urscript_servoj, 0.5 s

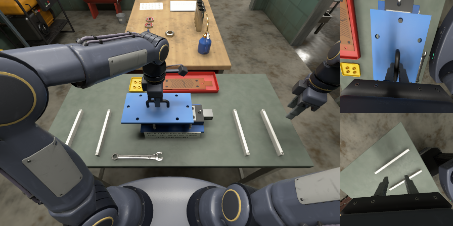R joints 11 3 -13 94 -18 76 -81, 361 -429 1016, 0 0 -100, -87 50 0, 45. L joints -43 25 -14 94 -12 72 -55, 412 47 998, 0 0 -100, -100 -1 0, 11. Torso joints 450. Base. Head 0 55. Camera 45 -1 1452, 57 0 -82, 0 -100 0
servoj([0.1990, 0.0492, -0.2221, 1.6362, -0.3227, 1.3216, -1.4099]) # right
rq_move(151) # right
servoj([-0.7434, 0.4419, -0.2396, 1.6483, -0.2163, 1.2481, -0.9591]) # left
rq_move(229) # left
set_torso([0.450])
set_base([0.000, 0.000, 0.0000])
set_head([0.0014, 0.9615])

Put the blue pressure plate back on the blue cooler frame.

servoj([0.1995, 0.0487, -0.2225, 1.6377, -0.3219, 1.3207, -1.4105]) # right
servoj([-0.7876, 0.5711, -0.1983, 1.5416, -0.1899, 1.2455, -0.8791]) # left
rq_move(255) # left
set_base([0.000, 0.000, 0.0002])
